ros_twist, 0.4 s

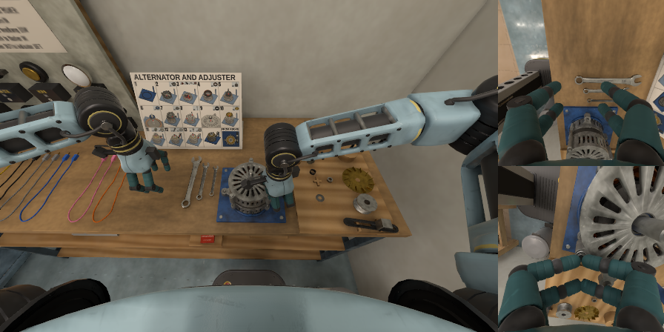R 350 -78 112, 2 -8 -100, 96 27 0, 1, tips 19 -8 108, 19 9 108, -19 6 108, -19 -6 108. L 379 260 164, 1 0 -100, 100 0 1, 55, tips 19 35 132, 19 -36 131, -19 -35 131, -19 35 131. Base. Head 0 54. Camera 125 1 577, 58 0 -81, 0 -100 0

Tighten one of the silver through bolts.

right_twist: {linear: {x: -0.039, y: 0.012, z: 0.000}, angular: {x: -0.01, y: 0.00, z: -1.92}}
right_gripper: {position: 0.000}
right_thumb: {thumb_x: 0.000, thumb_y: 0.005, thumb_z: -0.005}
right_index: {index_x: 0.000, index_y: -0.007, index_z: -0.005}
right_middle: {middle_x: 0.000, middle_y: -0.006, middle_z: -0.004}
right_ring: {ring_x: 0.000, ring_y: 0.006, ring_z: -0.003}
left_twist: {linear: {x: 0.000, y: 0.001, z: 0.000}, angular: {x: 0.00, y: 0.00, z: 0.00}}
left_gripper: {position: 0.055}
left_thumb: {thumb_x: 0.000, thumb_y: 0.000, thumb_z: 0.000}
left_index: {index_x: 0.000, index_y: 0.000, index_z: 0.000}
left_middle: {middle_x: 0.000, middle_y: 0.000, middle_z: 0.000}
left_ring: {ring_x: 0.000, ring_y: 0.000, ring_z: 0.000}
cmd_vel: {linear: {x: 0.000, y: 0.000}, angular: {z: 0.000}}
head: {pan: 0.00, tilt: 0.00}
